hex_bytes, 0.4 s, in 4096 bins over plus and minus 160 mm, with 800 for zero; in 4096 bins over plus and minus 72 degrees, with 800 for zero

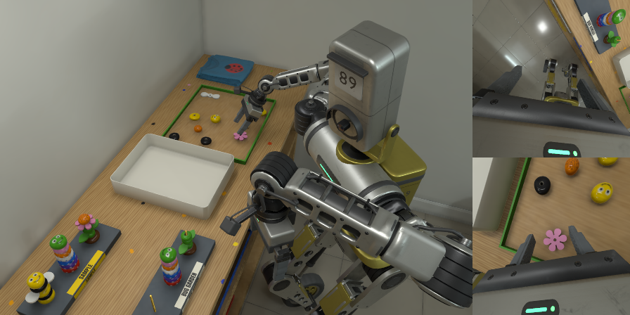R 15 996 1239, -50 86 -9, -18 0 98, 67. L 63 670 447, 0 100 0, -33 0 95, 110. Base. Camera 1069, 0 69 73, 100 -1 0

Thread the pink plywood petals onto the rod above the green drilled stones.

78B81885E7FC801807646800800800800800800000800800800
